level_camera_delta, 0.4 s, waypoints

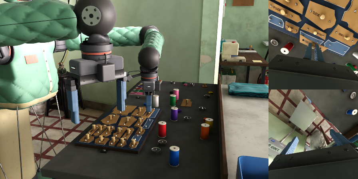R -81 209 576, 0 100 0, 78 0 63, 110. L 56 372 1055, 0 100 0, 7 0 100, 11. Camera 1250, 0 27 96, 100 1 0

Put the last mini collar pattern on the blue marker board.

R500499501500500500500 L496515491500493500489
